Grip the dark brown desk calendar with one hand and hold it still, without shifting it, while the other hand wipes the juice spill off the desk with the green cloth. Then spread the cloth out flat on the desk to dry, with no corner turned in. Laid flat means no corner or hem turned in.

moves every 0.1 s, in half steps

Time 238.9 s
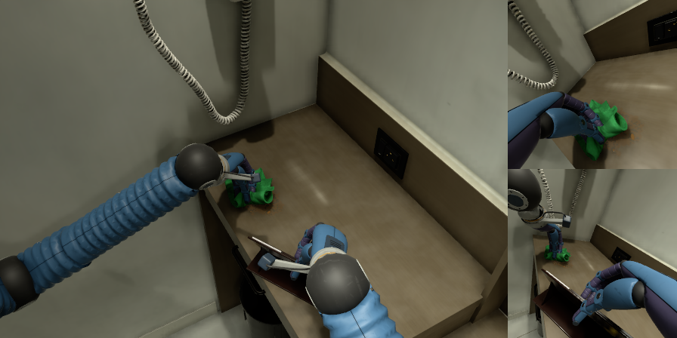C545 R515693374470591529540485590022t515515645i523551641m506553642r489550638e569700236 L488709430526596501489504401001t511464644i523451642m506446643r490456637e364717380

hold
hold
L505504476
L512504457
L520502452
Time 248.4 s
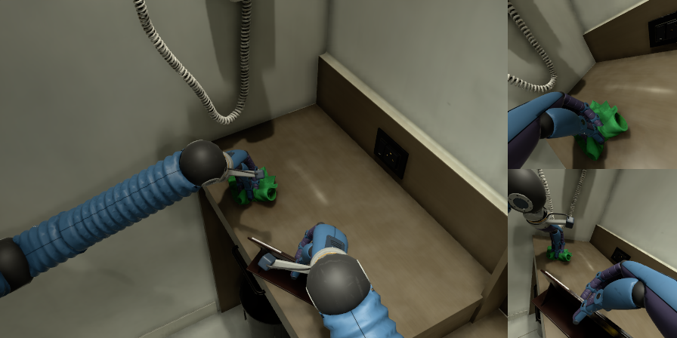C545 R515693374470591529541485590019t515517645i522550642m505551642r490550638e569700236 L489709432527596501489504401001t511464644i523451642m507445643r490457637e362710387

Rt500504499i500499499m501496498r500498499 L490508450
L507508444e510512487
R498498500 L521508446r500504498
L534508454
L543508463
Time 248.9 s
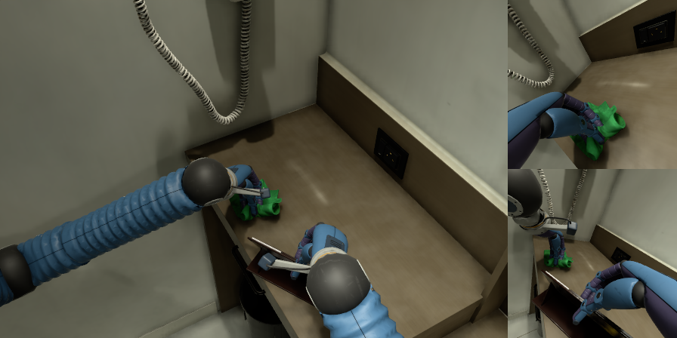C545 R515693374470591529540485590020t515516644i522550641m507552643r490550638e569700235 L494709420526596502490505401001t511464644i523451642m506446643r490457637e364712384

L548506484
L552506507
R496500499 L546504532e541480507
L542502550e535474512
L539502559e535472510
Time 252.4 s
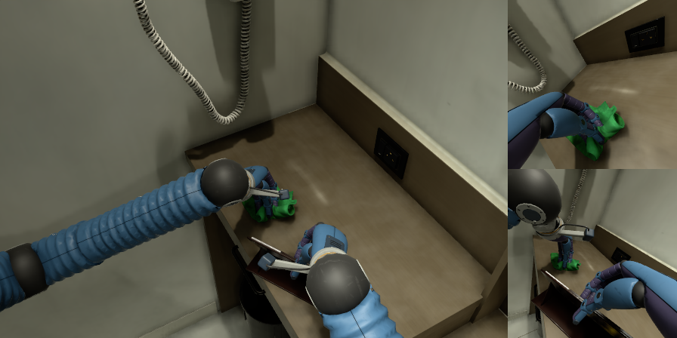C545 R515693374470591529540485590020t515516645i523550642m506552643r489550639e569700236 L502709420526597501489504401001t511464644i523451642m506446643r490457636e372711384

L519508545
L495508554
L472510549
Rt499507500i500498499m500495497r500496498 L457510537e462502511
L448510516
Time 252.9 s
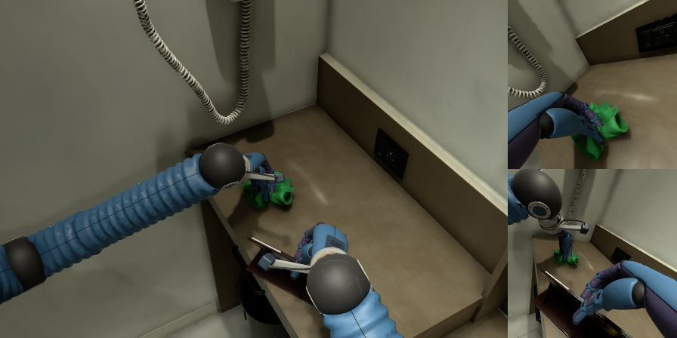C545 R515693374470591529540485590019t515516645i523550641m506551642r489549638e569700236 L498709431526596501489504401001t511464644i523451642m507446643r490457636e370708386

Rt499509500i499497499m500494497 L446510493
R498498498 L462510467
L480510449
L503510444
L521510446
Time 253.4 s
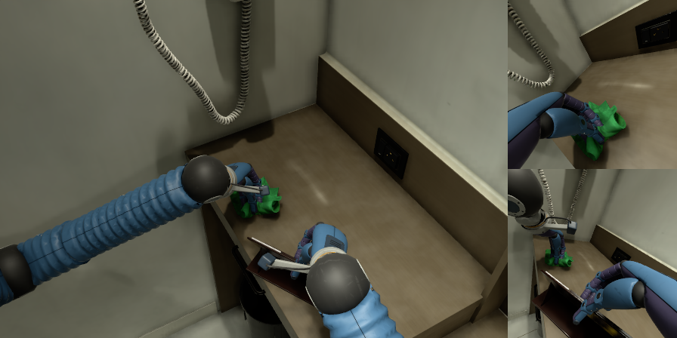C545 R515693374470591529540485590019t515517645i522550641m506551642r489549638e569700236 L493709421527596502490505401001t511464644i523450642m506445643r490456637e364713384

R498500500 L540510459e538502489
L552510474e545494492
L550510500
L544508522
L527508544
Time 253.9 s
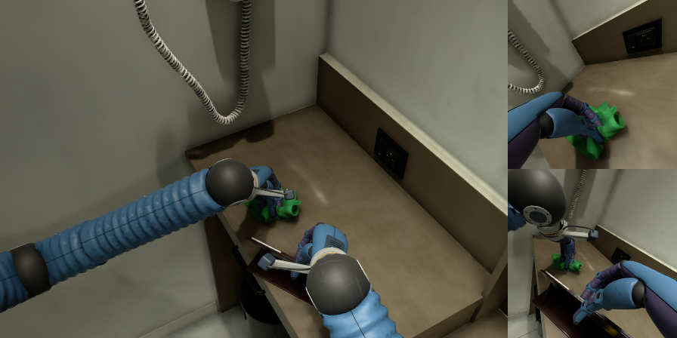C545 R515693374470591529540485590019t515517645i522550641m506551642r489549638e569700236 L504709420526597501489504401001t511464644i523451642m506446643r490457636e374710384

L507510553
L483510554
L466508548e468496512
L451510534e458502511
R498500500 L444510515
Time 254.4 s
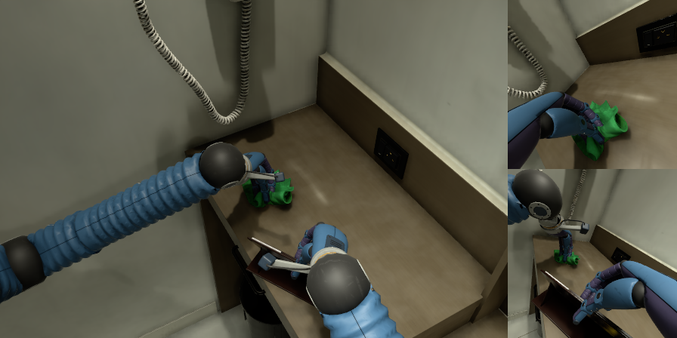C545 R515693374470591529540485590019t515517645i522550641m506551642r489549638e569700236 L498709431526596501489504401001t511464644i523451642m507446643r490457636e370708387

L449508487
L460510465
L482510449
L503510444
L525510447e526508487
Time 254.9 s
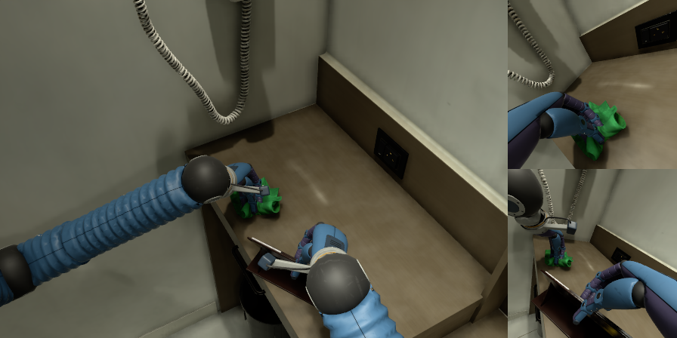C545 R515693374470591529540485590019t515517645i522550641m506551642r489549638e569700236 L493709421527596502490505401001t511464644i523450642m507445643r490456637e364713384

L538508456
L549508478
L554508501
R496500499 L551506527
L544504548
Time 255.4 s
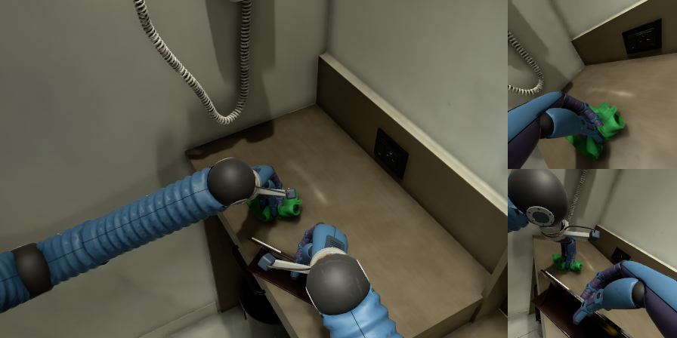C545 R515693374470591529540485590019t515517645i522550641m506551642r489549638e569700236 L505709421526597501489504401001t511464643i523451642m506446643r490457636e375710383

L541504558e535472510
L539502559e535470512
R498500500 L539500559e537470511
L539498557
L539496559e536460515
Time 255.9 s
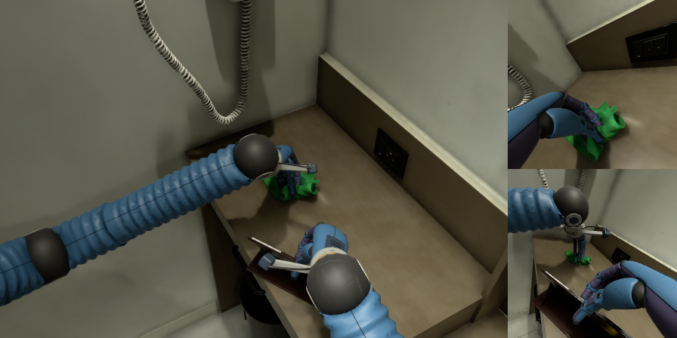C545 R515693374470591529540485590019t515517645i522550641m506551642r489549638e569700236 L516709436526597500489503401001t511464643i523451642m506445643r490457636e384702387

L535496555e525444527
L520496537e513456524
hold
hold
hold
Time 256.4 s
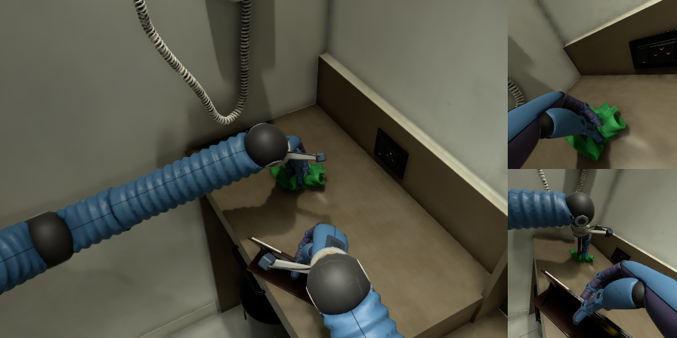C545 R515693374470591529540485590019t515517645i522550641m506551642r489549638e569700236 L520708442526597501489503401001t511464644i523451642m506445643r490457636e387694391

Rt499507500m500496498
Rt500503500i500499499m500498499r500498499
Rt500499500i500501500m500501500r500501500
hold
Ri500501500r500501500
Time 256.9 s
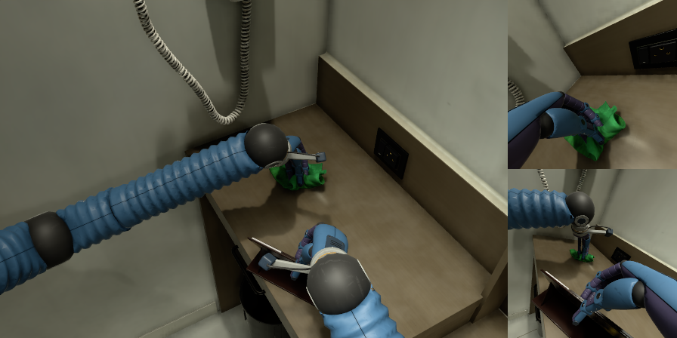C545 R515693374470591529540485590021t515515645i522550641m506553642r489551638e569700236 L520708442526597501490504401001t511464644i523451642m506445643r490457636e387694391

Rt500499500i500502500m500501500r500501500
Rt500497500i500503501m500502500r500502500
Rt499493500i500509501m500508500r500507500
Rt499488499i500515501m500514500r500511499
Rt499485497i501518500m500518499r501513499
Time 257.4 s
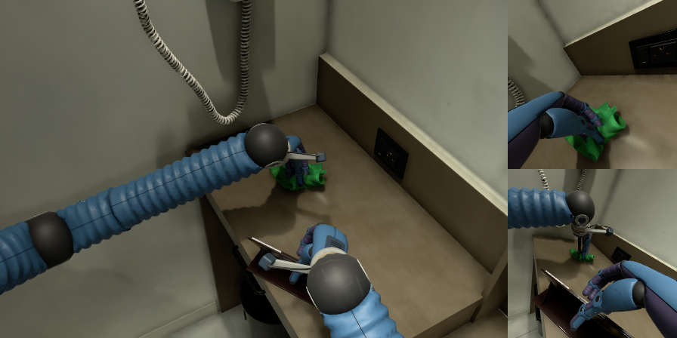C545 R515694374470591529540485590044t515505644i522563642m506565642r489560638e569700236 L520708442526597501490504401001t511464644i523451642m506445643r490457636e387694391

Rt500491498i501515500m500514500r501516499 L498498500
Rt500498499r500513500
Rt501503500i500503500r500509500
Rt500504501
Rr500501500
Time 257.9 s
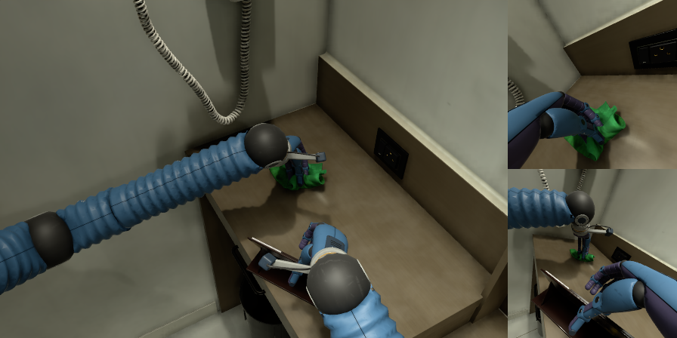C545 R515694374470591529540485590057t515503643i523575642m506575642r490576637e569700236 L520708442526597501489504401001t511464644i523451642m506445643r490457636e387694391

Rt500502500
Rt500502500
Rt500503500
Rt500503500
hold
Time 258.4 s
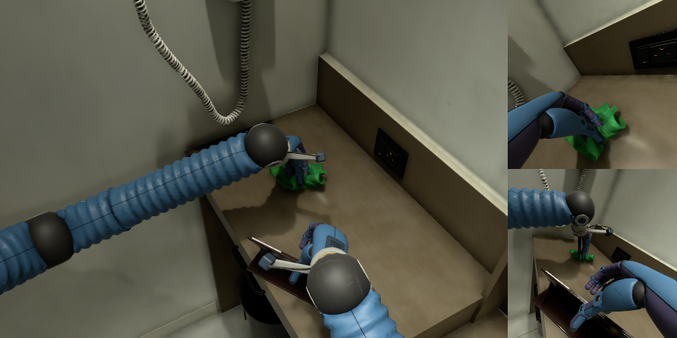C545 R515694374470591529540485590052t515508644i523575642m506575642r490576637e569700236 L520708442526597501489504401001t511464643i523451642m506445643r490457636e387694391

Rt500501500
hold
hold
R498474498 L495464493
R501454494 L490430487
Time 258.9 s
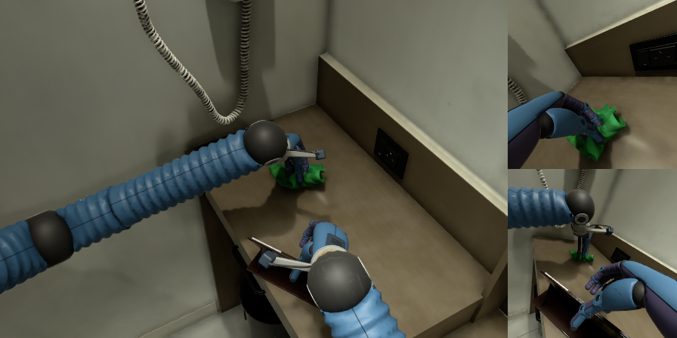C545 R515691374470591529540485590052t515508644i523575642m506575642r490576637e570699236 L519704442526596501489504401001t511464644i523451642m506445643r490457637e387694391

R503444494500502500500 L484410482500502498500e502470516
R505446495502502500500i500499500m500499500r500499500 L481412477500506498500e496472518
R508450499503504504500 L477412475502510496500e490478519
R514458504505506507500t500501500i500499500m500498500r500499500 L474412468505516493500e482486516
R519462510509510511500t500504501i500498500r500499500 L470412464505522491500e472490517
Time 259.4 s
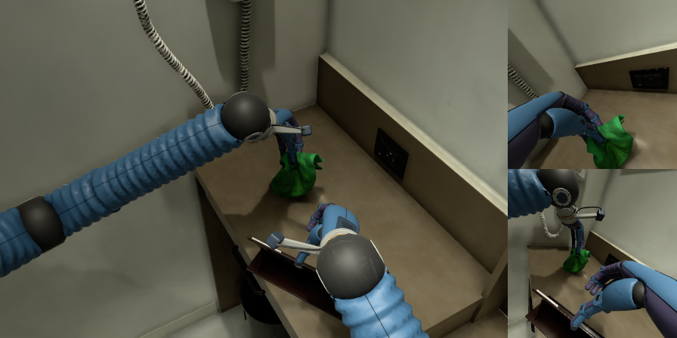C545 R518678374468589533545484588050t515509644i523574642m506574642r490575637e573695239 L514681435531595501481507402001t511464644i523450642m506445643r490457637e383688396

R522466515510512513500t500501500i500499500r500499500 L467408461508526487500e465490518
R526472517512514516500t500504501i500498500m500498500r500498500 L465410459508528487500i495523488e462494515
R528472518514516518500t500510501i499495499m500496499r500497500 L463410461508528487500e464492514
R528474520516516518500t499500500i499500500m500499500 L463410459508528487500e468490514
R528476520516516518500t500506500i500496499m500497499r500498500 L463410459508528485500e468490514
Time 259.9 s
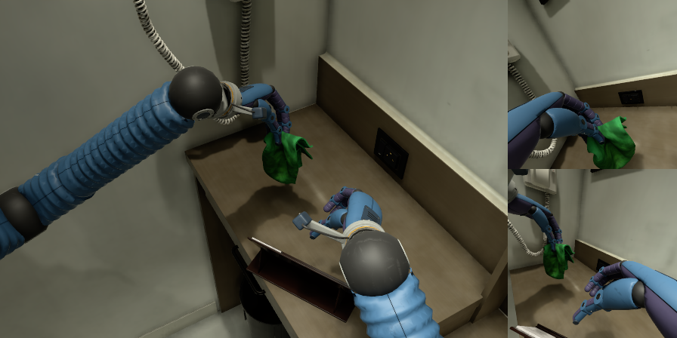C545 R525671380459578548559482579041t515515645i522571642m506571642r490571637e568702239 L506658424542591500459519411001t512464644i523450642m506446643r490457636e373686401

R528474520514518518500t500497499i501500501m500499500 L465410459508530485500e457470525
R526474519514516516500r500499500 L466416463508528487500e450452532
R515482512509510509500 L477446477503518492500e467466522
R504494502503504504500 Li495524487
Rt500499500 L498496498
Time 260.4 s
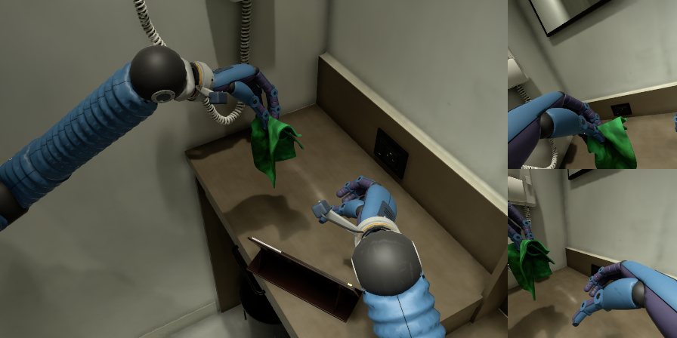C545 R530667384457569557568483572040t515514644i523570642m506569642r490570637e564709241 L501644418548588496447526419001t512464644i523449643m506446643r490458636e363678406

Lr500503499
hold
hold
hold
hold
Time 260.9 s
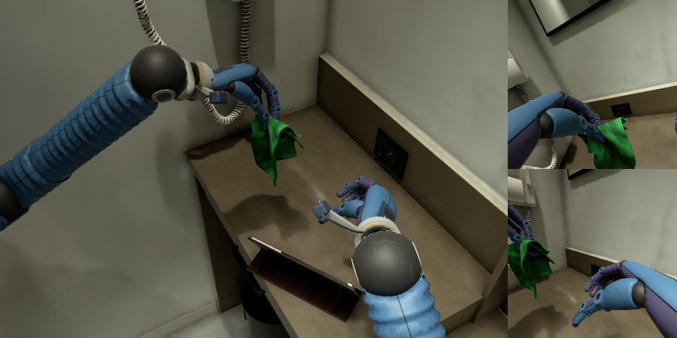C545 R530667384457569557568483572041t515513644i523570642m506569642r490570637e563709241 L501644418548588496447526419001t512464644i523449643m506446643r489458636e363679406

hold
hold
hold
hold
hold
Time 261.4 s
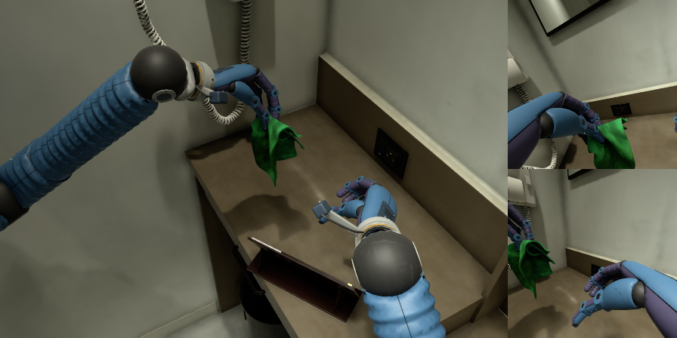C545 R530667384457569557568483572041t515513644i523570642m506569642r490570637e563709241 L501644418548588496447526419001t512464644i523449643m506446643r489458636e364679406

hold
hold
hold
hold
hold
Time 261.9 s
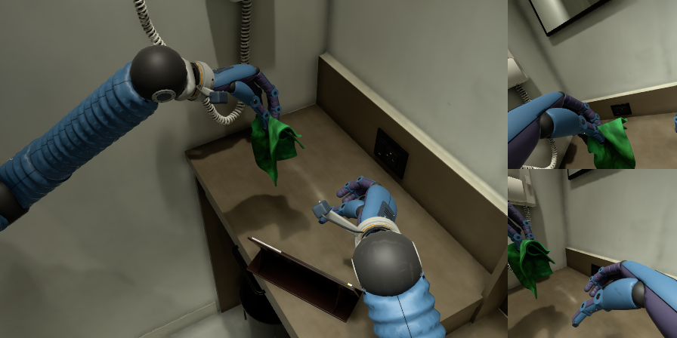C545 R530667384457569557568483572041t515513644i523570642m506569642r490570637e563709241 L501644418548588496447526419001t512464644i523449643m506446643r489458636e364679406

R495492507507502511500 L503486494500496500500
R492490515513504522500 L509476493500490500500
R490492519517504526500 L513472492500488500500
R490494519519502527500 L513474492502488500500
R488494519519502527500 L513474492502490500500
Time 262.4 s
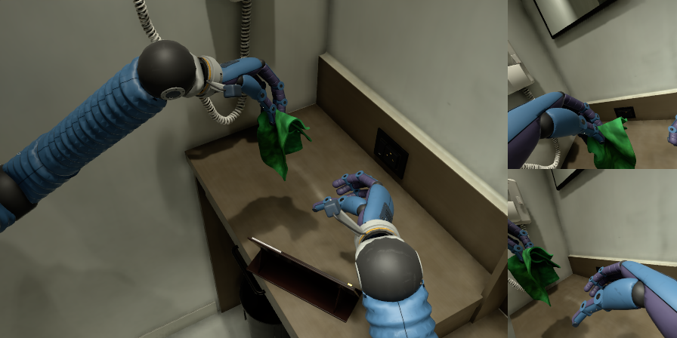C545 R528665389446552566572488568041t515513644i523570642m506569642r490570637e554719244 L505639417548588501455526415001t512464644i523450643m506446643r489458636e369675406

R488492519517504528500 L513472492500490498500
R488492519517504528500 L513472492500488500500
R488492519519504527500 L513472492500488500500
R490492519519504527500 L513472492500488500500
R487492521517504528500 L513474494500488500500
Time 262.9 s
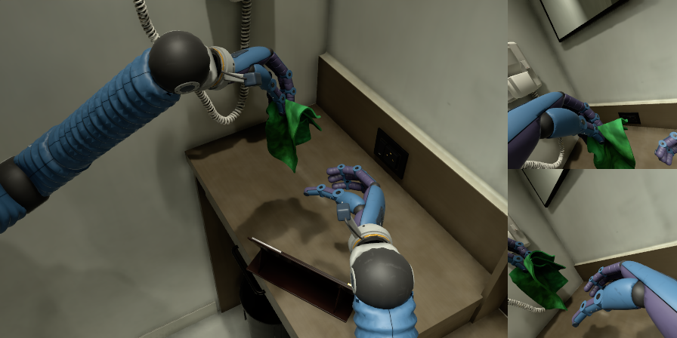C545 R525663394438528574576496565041t515513644i523570642m506569642r490570637e539733249 L508634416548588505463526411001t512464644i523450643m506446644r489458637e377670406

R485492520517504528500 L513474492500488500500e524466505
R488494519517502524500 L511474493502490500500e515460508
R491494511510502515500 L505480495502494500500e509474505
Le506492501
hold
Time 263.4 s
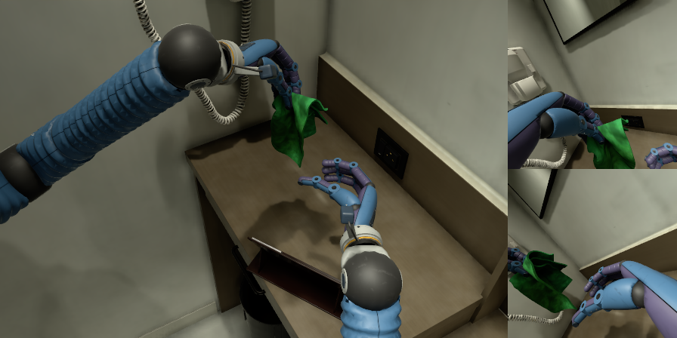C545 R523661398437509577577503563041t515513644i523570642m506569642r490570637e526741254 L511629415547588509470526408001t511464644i523450643m507446644r489458637e381663408

hold
hold
hold
hold
hold
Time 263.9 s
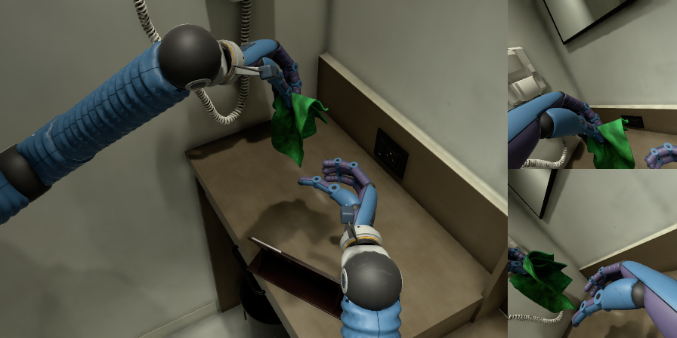C545 R523661398437509577577503563041t515513644i523570642m506569642r490570637e526741254 L511629415547588509469526408001t511464644i523450643m507446644r489458637e381663408

hold
hold
hold
hold
hold
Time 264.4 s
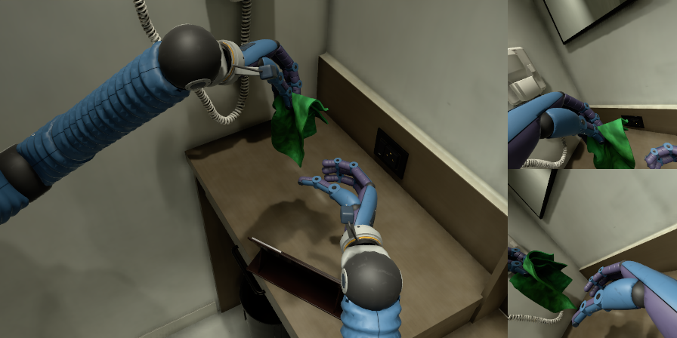C545 R523661398437509577577503563041t515513644i523570642m506569642r490570637e526741254 L511629415547588509469526408001t511464644i523450643m507446644r489458637e381663408

R488494513
R476490527
R472490533
R472494531
R474496527502500500500
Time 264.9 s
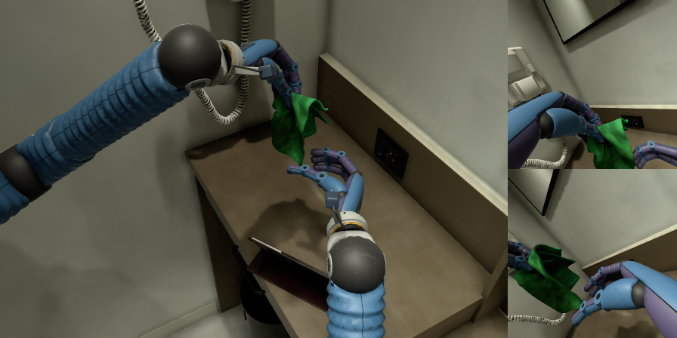C545 R518660406437509577577503563041t515513644i523570642m506569642r490570637e524742262 L511629415547588509469526408001t511464644i523450643m507446644r489458637e381663408

R475498525
R484498514
R491498505
hold
R498496498t500502500i500498500m500499500r500499500
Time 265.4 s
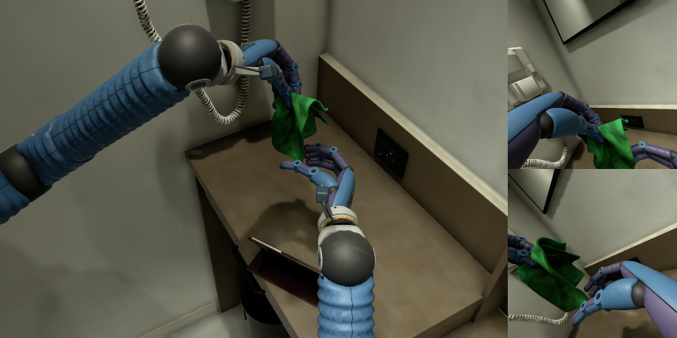C545 R515660408437509577577503563041t515513644i523570642m506569642r490570637e521743266 L511629415547588509469526408001t511464644i523450643m507446644r489458637e381663408

Rt500505500i500494499m500496500r500495500
Rt500505500m500496500
R496496499t500505500i500495500m500496500r500495500
Rt500505500i500496500m500496500r500495500
Rt500505500i500496500m500496500r500495500
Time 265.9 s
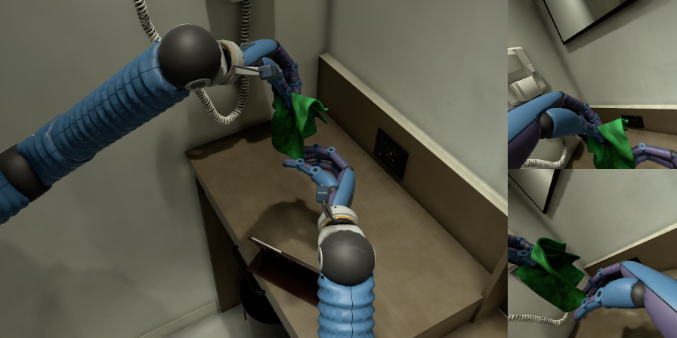C545 R515660408437509577577503563026t515521644i523562642m506563642r490562637e521743266 L511629415547588509469526408001t511464644i523450643m507446644r489458637e381663408

Rt500505500i500495500m500496500r500495500
Rt500505500m500496501r500495500
Rt500505499i500496500m500496500r500495500
Rt500505500i500495500m500495500r500495500
Rt500505500m500495500r500495500
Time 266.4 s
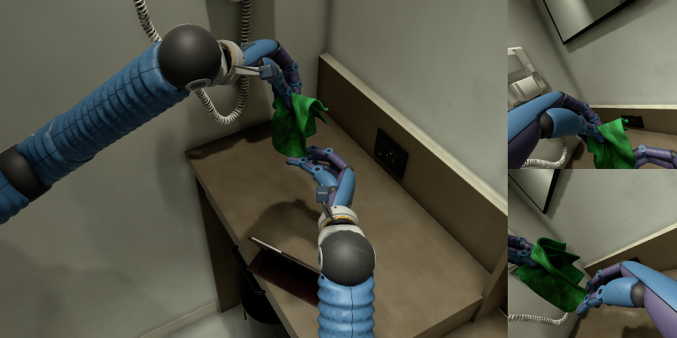C545 R515660408437509577577503563011t515530644i523554642m506556642r490554637e521743266 L511629415547588509469526408001t511464644i523450643m507446644r489458637e381663408

Rt500505499i500495500m500495500r500495500
Ri500495500m500495500r500495500
Rt500504499i500495500m500495500r500495500
Rt500505499i500495500m500495500r500495500
Ri499494500m500495500r500495500
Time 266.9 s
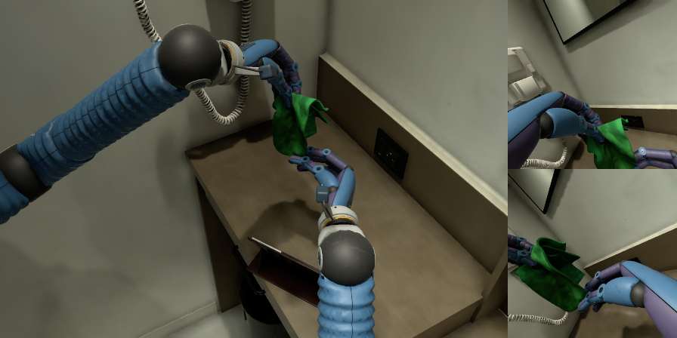C545 R515660408437509577577503563000t515535643i524550643m506549643r490546637e521743266 L511629415547588509469526408001t511464644i523450643m507446644r489458637e381663408

Rt499500500i499493499m500494499r500495500
Ri499497498m500493499
Rm500493499
Rt500507499i498494497m500498498
Rt501514499i498491497m499497497
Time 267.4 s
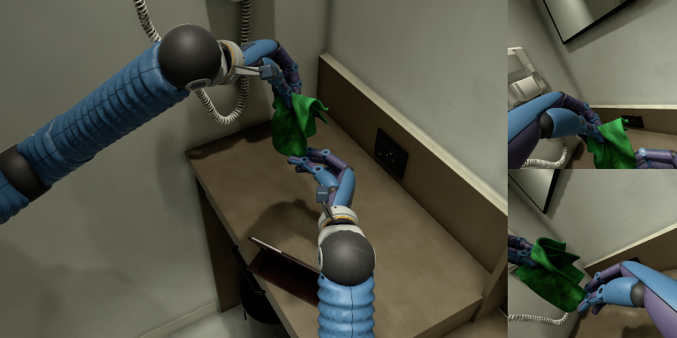C545 R515660408437509577577503563000t515533644i524548643m507546643r490542637e521743266 L511629415547588509469526408001t511464644i523450643m507446644r489458637e381663408

Rt501520498i497488496m499496496
Ri497488495
hold
hold
hold
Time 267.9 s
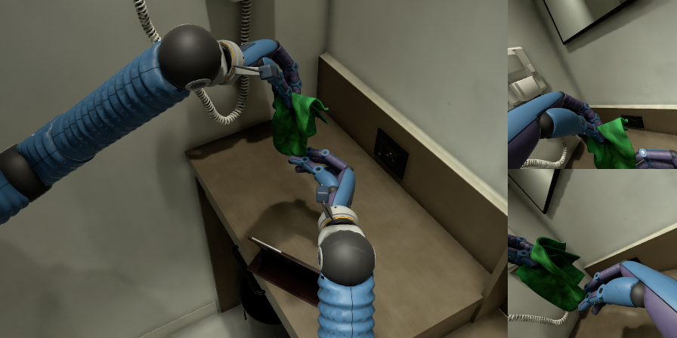C545 R515660408437509577577503563000t515534644i524547643m506547643r490542637e521743266 L511629415547588509469526408001t511464644i523450643m507446644r489458637e381663408

hold
Lt507459490i496521489m499516493r501500499
Lt505483499i498505495m499503496r500489501
Lt503514501i498486499m499487498r500480501
Lt503528500i494476501m500481498r500476501
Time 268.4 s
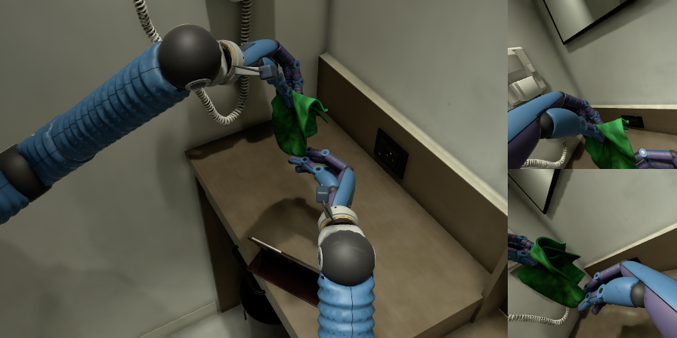C545 R515660408437509577577503563000t515534644i524547643m506547643r490542637e521743266 L511629415547588509469526408014t514469645i524442641m506437642r489442638e381663408

Lt504533499i497477500m500483499r501482500
Lt501518498i499486500m500491500r500487500
Lt500504499i500496500m500499500
Lt499499500
Li500502500
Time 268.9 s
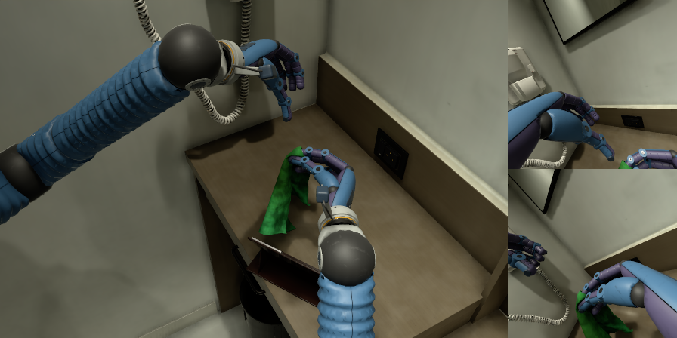C545 R515660408437509577577503563000t515535644i524547643m506547643r490542637e521743266 L511629415547588509469526408051t515492644i523425642m506425642r489425638e381663408

Li500501500
hold
hold
R516494484498500498500 L481478508e471464519
R532494470 L468464514e456448527
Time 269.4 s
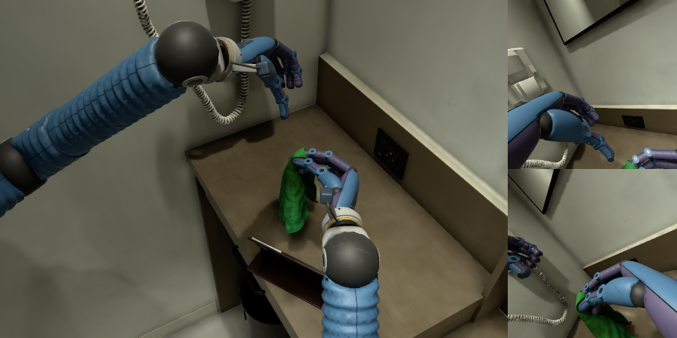C545 R517660407437509577577503563000t515535644i524547643m506547643r490542637e522742265 L510628415547588509469526409051t515492644i523425642m506426642r489425638e379660409

R523492475 L470468510e470466516
L488488500498500500500
hold
hold
L496496499
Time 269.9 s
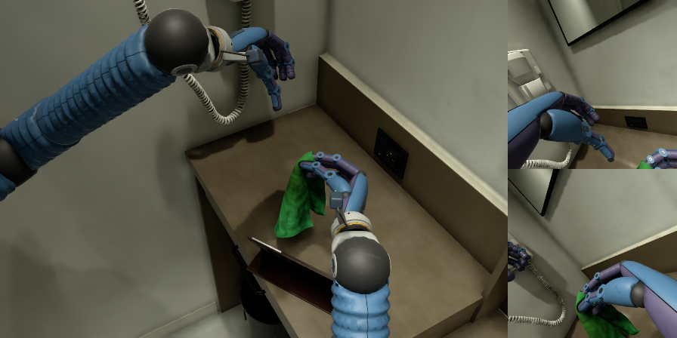C545 R520660404437510577577502563000t515535644i524547643m506547643r490542637e525741261 L507625417547588509470526408051t515492644i523425642m506426642r489425638e375656411

hold
hold
R496496498 L494494497
hold
R498496498
